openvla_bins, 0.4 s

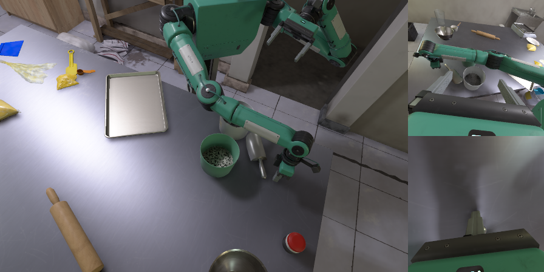R 290 169 952, -19 69 70, -33 63 -70, 0. L 289 -315 863, -62 78 7, -74 -61 28, 110. Camera 1786, 8 -55 -83

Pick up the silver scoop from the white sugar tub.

122 107 113 129 155 157 44 128 128 128 128 128 128 255
